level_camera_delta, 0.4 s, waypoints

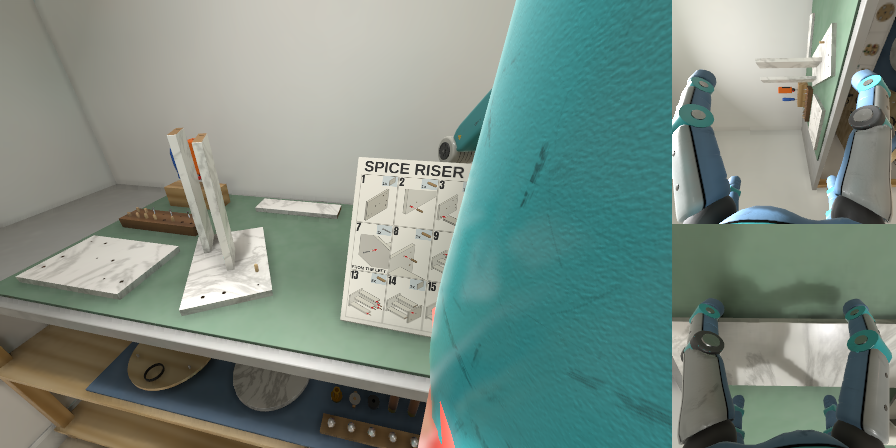R 294 364 623, 0 100 1, -83 1 -56, 126, tips 0 -81 118, 80 0 119, 0 81 119, -81 0 119. L -326 216 23, 2 -1 100, 69 72 -1, 126, tips 0 86 115, 86 0 115, 0 -86 115, -86 0 115. Base. Head -59 30. Camera 399, 0 50 87, 100 0 0

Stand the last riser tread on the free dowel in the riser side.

R500524499t500500500i500500500m500500499r501500500 L500500500500500500499t500500500i500500500m500499500r500500499 B500500500
